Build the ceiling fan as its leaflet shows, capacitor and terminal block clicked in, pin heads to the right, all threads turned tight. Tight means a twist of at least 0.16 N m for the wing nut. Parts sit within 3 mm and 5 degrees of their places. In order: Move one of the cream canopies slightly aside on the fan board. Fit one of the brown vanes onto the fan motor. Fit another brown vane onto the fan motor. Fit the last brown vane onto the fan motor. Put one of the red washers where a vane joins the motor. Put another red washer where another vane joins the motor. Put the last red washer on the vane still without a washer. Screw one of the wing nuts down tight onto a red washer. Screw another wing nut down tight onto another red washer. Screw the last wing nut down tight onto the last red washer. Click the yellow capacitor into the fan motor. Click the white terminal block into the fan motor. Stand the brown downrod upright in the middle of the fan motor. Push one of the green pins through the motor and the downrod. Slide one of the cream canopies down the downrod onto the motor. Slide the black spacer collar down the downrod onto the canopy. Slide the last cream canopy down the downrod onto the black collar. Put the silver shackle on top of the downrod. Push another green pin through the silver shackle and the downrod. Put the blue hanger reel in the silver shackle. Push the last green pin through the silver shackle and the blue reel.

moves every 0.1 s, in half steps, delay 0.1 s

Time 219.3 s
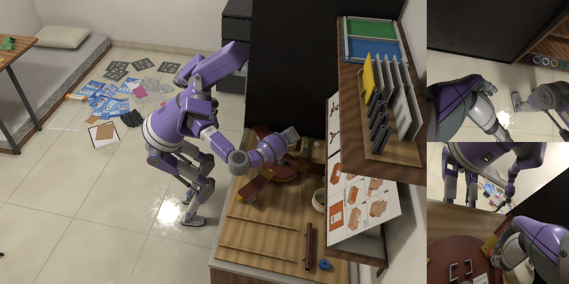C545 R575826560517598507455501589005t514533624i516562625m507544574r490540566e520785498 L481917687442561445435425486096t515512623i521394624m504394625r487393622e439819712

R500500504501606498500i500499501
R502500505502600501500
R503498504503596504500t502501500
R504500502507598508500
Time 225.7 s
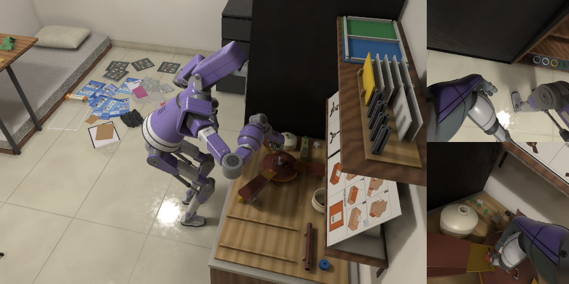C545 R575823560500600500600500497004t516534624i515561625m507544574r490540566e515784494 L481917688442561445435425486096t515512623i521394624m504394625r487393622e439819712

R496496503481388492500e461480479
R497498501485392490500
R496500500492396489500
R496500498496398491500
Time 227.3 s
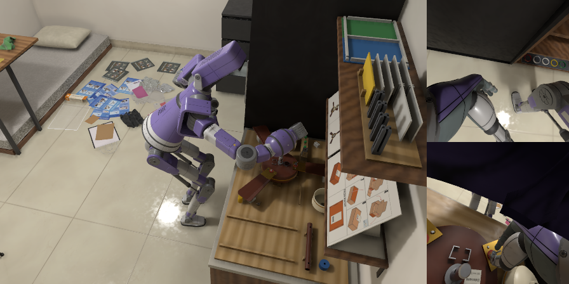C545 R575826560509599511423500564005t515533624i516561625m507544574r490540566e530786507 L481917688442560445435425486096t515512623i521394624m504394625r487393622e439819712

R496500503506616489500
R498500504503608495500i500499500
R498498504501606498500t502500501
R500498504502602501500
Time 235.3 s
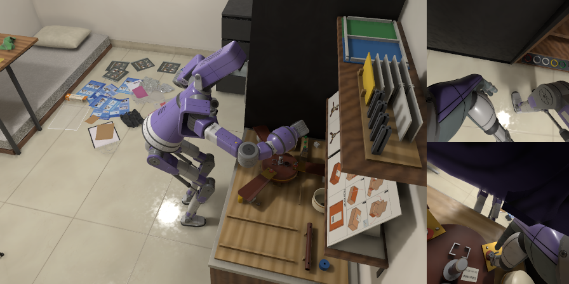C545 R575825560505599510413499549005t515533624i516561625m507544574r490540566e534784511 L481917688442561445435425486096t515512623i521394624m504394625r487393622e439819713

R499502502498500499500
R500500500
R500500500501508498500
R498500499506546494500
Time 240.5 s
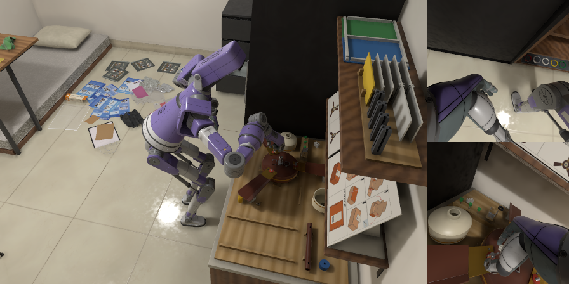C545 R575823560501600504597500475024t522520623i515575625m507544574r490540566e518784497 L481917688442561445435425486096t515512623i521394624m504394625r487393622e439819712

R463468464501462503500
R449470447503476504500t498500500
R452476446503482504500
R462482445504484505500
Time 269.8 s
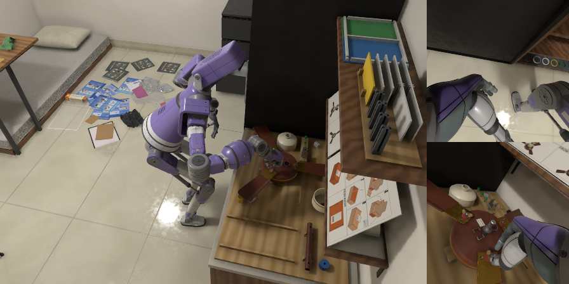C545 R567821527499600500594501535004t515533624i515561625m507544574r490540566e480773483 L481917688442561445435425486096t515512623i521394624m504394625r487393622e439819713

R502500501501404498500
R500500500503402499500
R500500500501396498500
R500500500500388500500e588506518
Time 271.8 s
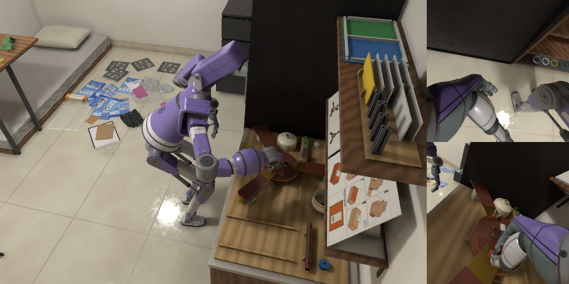C545 R567826527499600499560501580006t514532624i515561625m507544574r490540566e488775484 L481917688442561445435425486096t515512623i521394624m504394625r487393622e439819712

R503500499501592498500
R502500501501590498500
R500500500501590498500
R501500498502590501500t501501500
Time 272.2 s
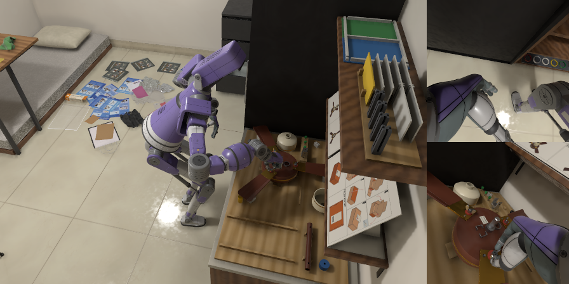C545 R567826527500600500597500525006t514532624i515561625m507544574r490540566e480773483 L481917688442561445435425486096t515512623i521394624m504394625r487393622e439819712

R503500499502598501500
R503500499500610500500e583516511
R501500498498616499500t502501500
R501498498497612501500e610512528
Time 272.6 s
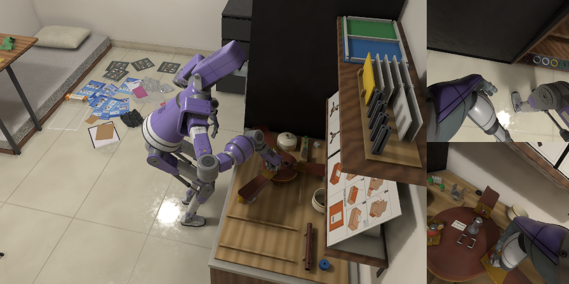C545 R568826527500600501588501452006t514531624i515561625m507544574r490540566e489776484 L481917688442561446435425486096t515512623i521394624m504394625r487393622e439819712

R500500500497574501500t502502500
R502498501497530501500
R500500500t502503500
Rt503503499
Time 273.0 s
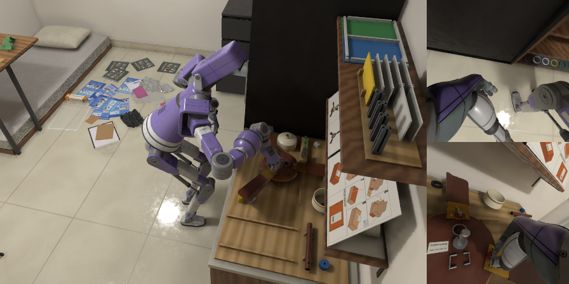C545 R568826527501600500559500419007t514531625i515561625m507544574r490540566e504777489 L481917688442561446435425486096t515512623i521394624m504394625r487393622e439819713

R500500500502496501500
R502494501502458501500t503504499
R502488501501414503500
R500484500500392500500
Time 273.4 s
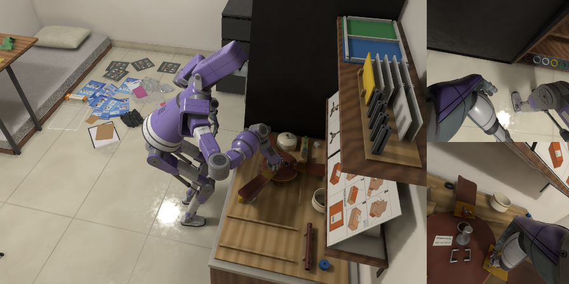C545 R568825527499600501575501434005t515532624i515561625m507544574r490540566e501777487 L481917688442560445435425486096t515512623i521394624m504394625r487393622e439819713

R498482499501388498500
R498486499501394498500t499499500
R500490500503402499500t498498500
R500494500503408499500
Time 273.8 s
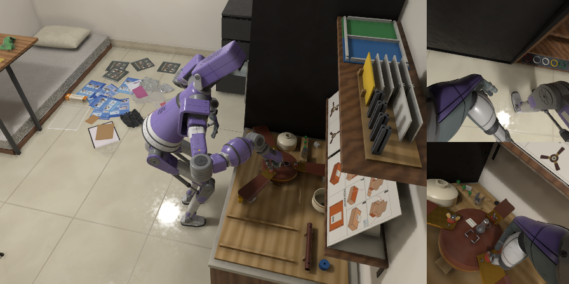C545 R567822527499600499600501507003t517534624i515561625m507544574r490540566e482774483 L481917688442561445435425486096t515512623i521394624m504394625r487393622e439819713

R501496498503408499500
R501500498503408499500
R502500501501404498500
R502500501500400500500
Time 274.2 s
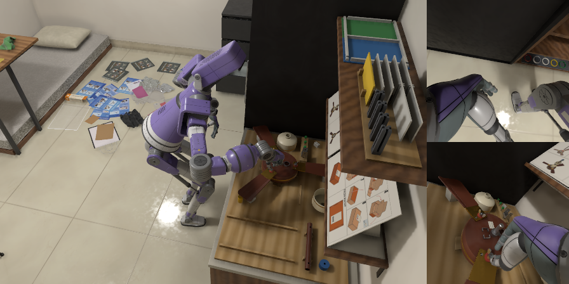C545 R568822527499600500573501568005t515533624i515561625m507544574r490540566e482774483 L481917688442561445435425486096t515512623i521394624m504394625r487393622e439819713

R500500500500390500500e580508512
R499500502501386498500
R499498502501386498500
R499502502499386502500e600506538
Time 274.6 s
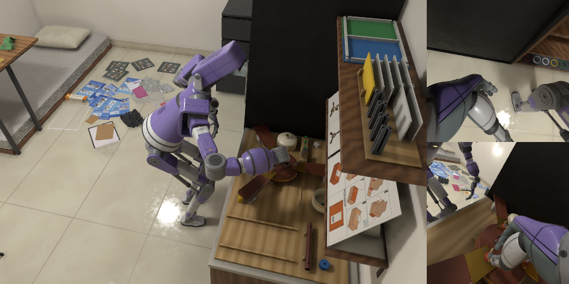C545 R568821527500600501501499600005t515533624i515561625m507544574r490540566e497776486 L481917688442561446435425486096t515512623i521394624m504394625r487393622e439819712

R500502500499384502500
R500500500498384499500
R500512500497414501500
R500526500497462501500e527502517
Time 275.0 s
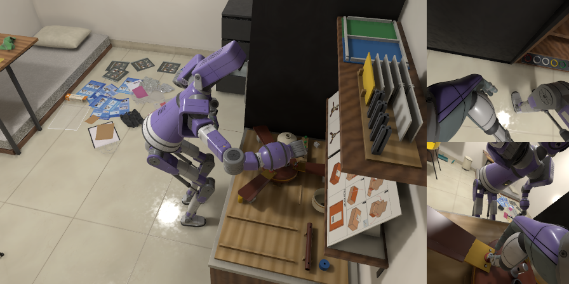C545 R568821527500600502427499568005t515533624i515561625m507544574r490540566e517777495 L481917688442561445435425486096t515512623i521394624m504394625r487393622e439819713

R498528499497520501500
R498514499497574501500
R498504499499606502500
R501500498500614500500
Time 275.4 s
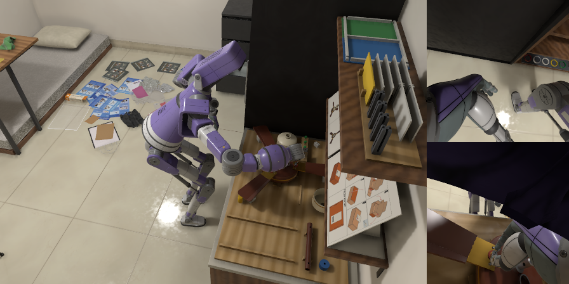C545 R567826527499600500447500585005t515532624i515561625m507544574r490540566e516778494 L481917688442561445435425486096t515512623i521394624m504394625r487393622e439819713

R501500498500616500500
R500500500500616500500
R500500500498616499500t501500501
R501500498498612499500
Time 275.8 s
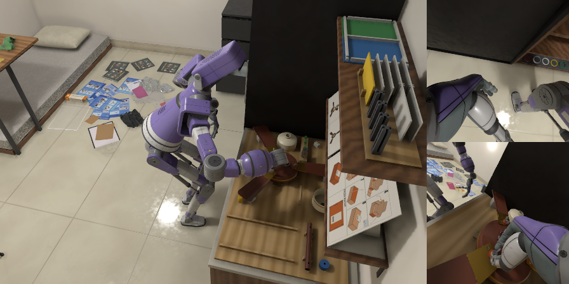C545 R567826527498600500530501595005t514532624i515561625m507544574r490540566e496777486 L481917688442561445435425486096t515512623i521394624m504394625r487393622e439819713

R501500498501604498500
R500500500501596498500
R500500500501588498500
R502500501501590498500t500500499
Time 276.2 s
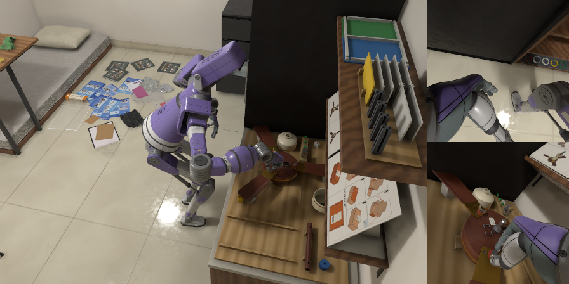C545 R567826527499600500586501550006t515532625i515561625m507544574r490540566e482774483 L481917688442561445435425486096t515512623i521394624m504394625r487393622e439819713

R502500501500590500500
R501500498500592500500t501501499
R501500498498602499500
R503500499498612499500e591516513
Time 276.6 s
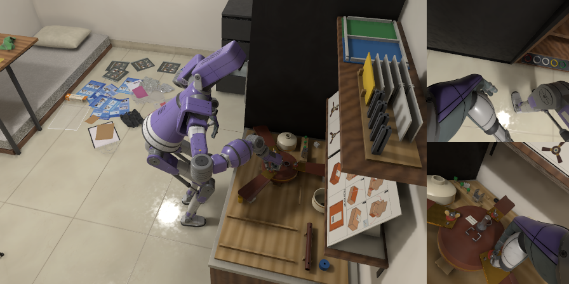C545 R567826527499600501599501485006t514532624i515561625m507544574r490540566e482774483 L481917688442561446435425486096t515512623i521394624m504394625r487393622e439819713

R503500499500616500500
R501498498497602501500
R500500500497560501500t502503500
hold
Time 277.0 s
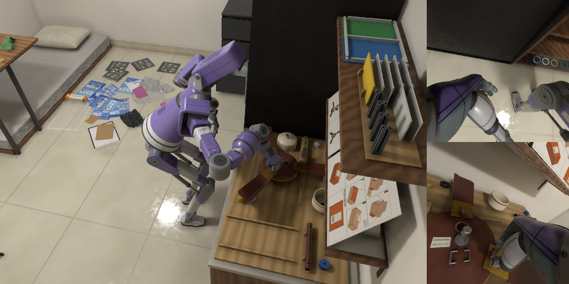C545 R568826527500600501562500421007t514531624i515561625m507544574r490540566e502778488 L481917688442561446435425486096t515512623i521394624m504394625r487393622e439819712

hold
hold
Rt502503499
R502498501500488500500t503504499
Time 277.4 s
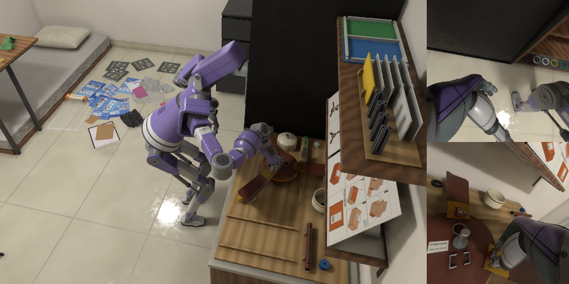C545 R568826527500600500559500419006t514531625i515561625m507544574r490540566e504778489 L481917688442561445435425486096t515512623i521394624m504394625r487393622e439819713

R502490501502444501500
R500484500502404501500
R498482499500390500500
R499484502501388498500t500501500
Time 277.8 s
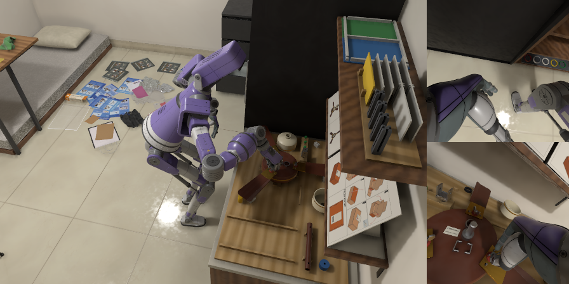C545 R568824527498600500590501456003t517534624i515561625m507544574r490540566e494776485 L481917688442561445435425486096t515512623i521394624m504394625r487393622e439819712

R500488500503394499500t499498500
R500490500503402499500t498498501
R501494498503406499500
R501498498503408499500t499499500
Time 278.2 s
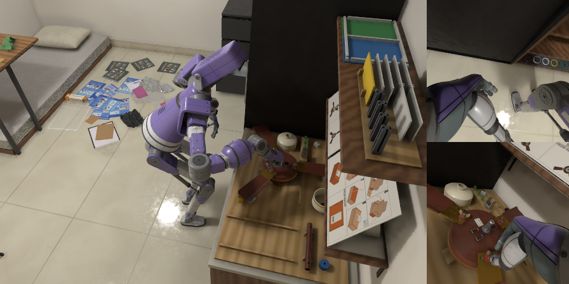C545 R567822527498600499595502530005t516533624i515561625m507544574r490540566e481773483 L481917688442561445435425486096t515512623i521394624m504394625r487393622e439819712

R502500501503406499500
R500500500501402498500
R500500500501396498500e568510509
R500500500502392501500
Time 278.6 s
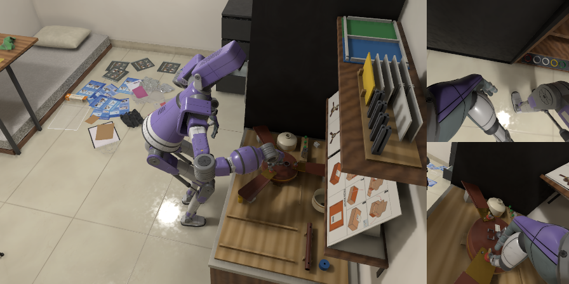C545 R568821527499600500553501585005t515532624i515561625m507544574r490540566e486774484 L481917688442561445435425486096t515512623i521394624m504394625r487393622e439819713

R501500503502384501500e596510525
R499502502500382500500
R500498500498386499500e601504541
R500500500500384500500
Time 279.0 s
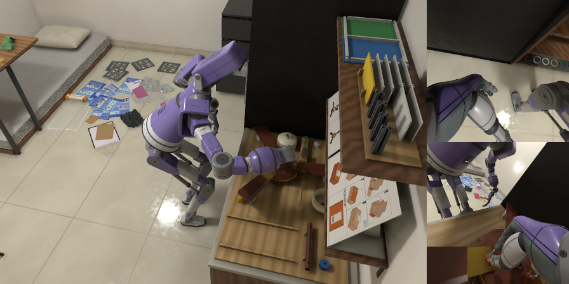C545 R568821527500600501473499596005t515532624i515561625m507544574r490540566e505777489 L481917688442561446435425486096t515512623i521394624m504394625r487393622e439819712

R500504500500390500500e578496545
R500518500497432501500
R500528500497482501500
R499524497497544501500
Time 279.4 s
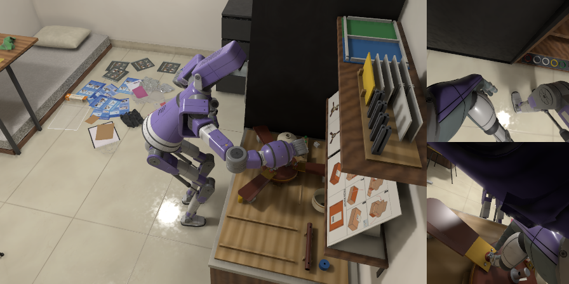C545 R568824528499600501422499562005t515532624i515561625m507544574r490540566e520777497 L481917688442561445435425486096t515512623i521394624m504394625r487393622e439819713

R499510497497590501500
R498502499497612501500
R500500500498618499500
R501500498498616499500
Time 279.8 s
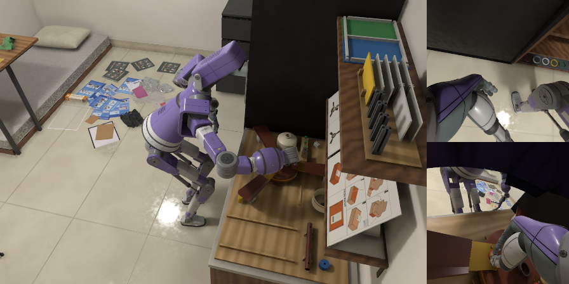C545 R567826527499600499476500597006t514532624i515561626m507544574r490540566e510778491 L481917688442561445435425486096t515512623i521394624m504394625r487393622e439819713

R501500498501614498500
R500500500501610498500
R500500500501606498500
R503500499501602498500
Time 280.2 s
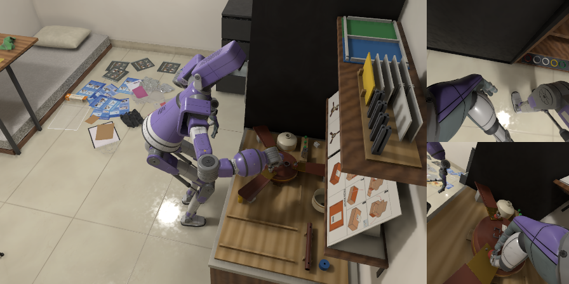C545 R567826527498600499555501583006t515532624i515561625m507544574r490540566e490776484 L481917688442561445435425486096t515512623i521394624m504394625r487393622e439819713

R503500499501594498500
R500500500500590500500
R500500500500588500500
R500500500498590499500
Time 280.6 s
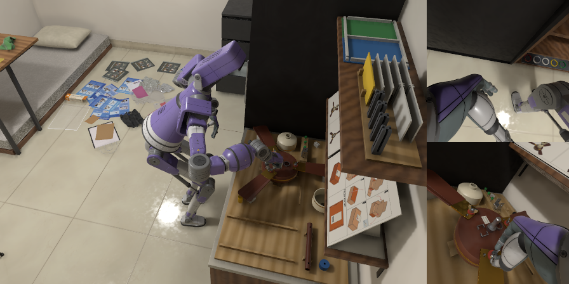C545 R568826527499600500596501529006t514532624i515561625m507544574r490540566e480773483 L481917688442561445435425486096t515512623i521394624m504394625r487393622e439819713

R501500498498596499500t501501500
R503500499500608500500e572514510 Le498500499
R503500499500616500500
R503498499498616499500t502501501
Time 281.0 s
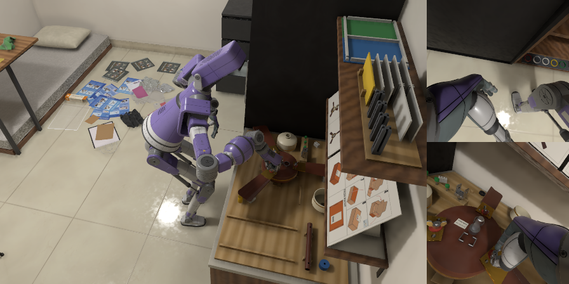C545 R568826527499600501590501457006t514532624i515561625m507544574r490540566e488775484 L481917688442561446435425486096t515512623i521394624m504394625r487393622e439819712

R500500500497588501500t502502500
R500498500497540501500
R500500500t503503500
Rt503503499
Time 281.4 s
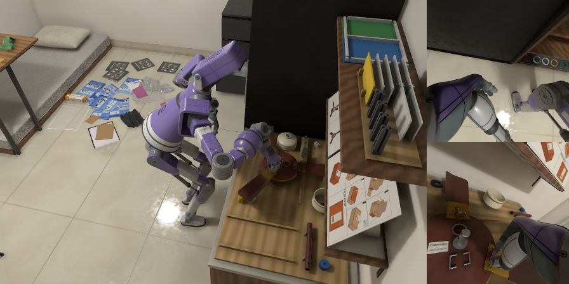C545 R568826527500600500558500419007t514531625i515561625m507544574r490540566e505778489 L481917688442561446435425486096t515512623i521394624m504394625r487393622e439819712

hold
Rt503503499
R502498501500490500500t503503499
R502494501502448501500t503504499
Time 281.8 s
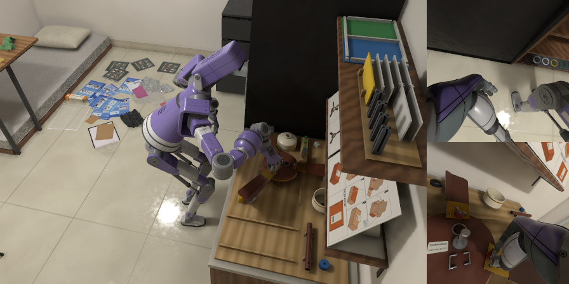C545 R568826527499600500559500419006t515531625i515561625m507544574r490540566e505778489 L481917688442561445435425486096t515512623i521394624m504394625r487393622e439819712

R500488500502406501500
R498482499501390498500
R500482500501390498500t501502500
R500486500503396499500t498498500
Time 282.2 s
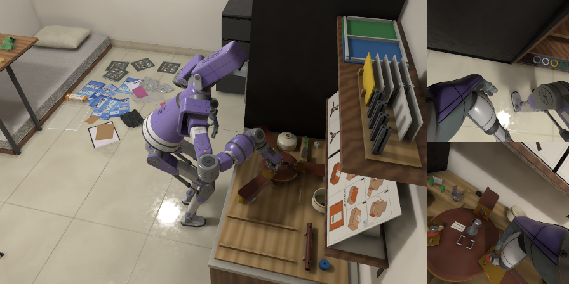C545 R568823527499600500596501473003t517535624i515561625m507544574r490540566e490775484 L481917688442561445435425486096t515512623i521394624m504394625r487393622e439819712

R500492500503404499500
R501494498501404498500
R501496498503406499500
R500500500503408499500
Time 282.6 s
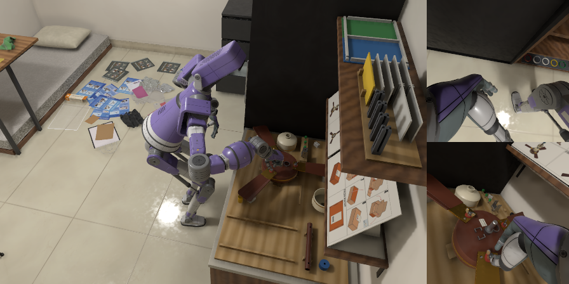C545 R568822527499600499590501543005t515533624i515561625m507544574r490540566e480773483 L481917688442561445435425486096t515512623i521394624m504394625r487393622e439819712

R500500500501404498500t500500501
R500500500501396498500
R502500501502390501500e584510514
R500500500500388500500
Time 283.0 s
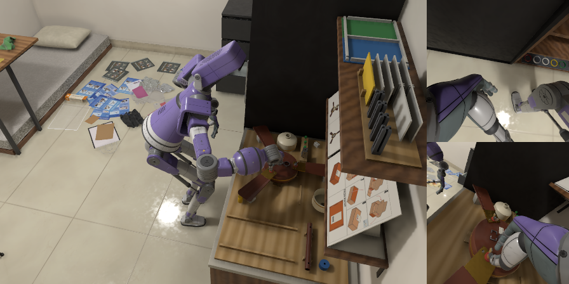C545 R568822527500600500539500592005t515533625i515561625m507544574r490540566e489775484 L481917688442561445435425486096t515512623i521394624m504394625r487393622e439819712

R500498500500384500500
R499502502500384500500e603506540
R499500502498382499500
R500500500498386499500
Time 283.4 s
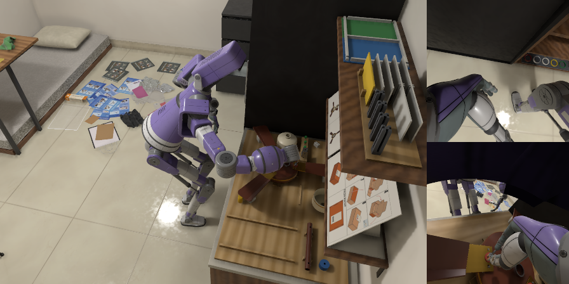C545 R568822527500600501456499590005t515533625i515561625m507544574r490540566e509777491 L481917688442561446435425486096t515512623i521394624m504394625r487393622e439819712

R500514500497424501500
R500530500
R499526497497532501500e483502489
R498512499497582501500e447494467
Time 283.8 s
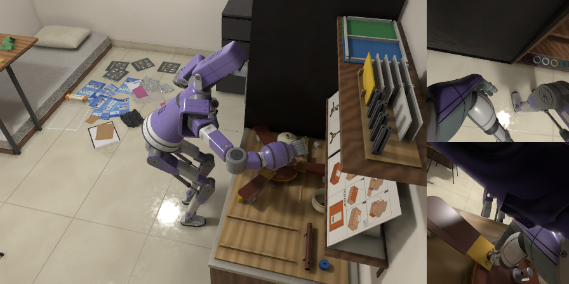C545 R568826527500600501423499564005t515533625i515561625m507544574r490540566e520779497 L481917688442561446435425486096t515512623i521394624m504394625r487393622e439819713

R498502499497608501500
R500500500500614500500
R501500498501620498500
R501500498501616498500t500500499
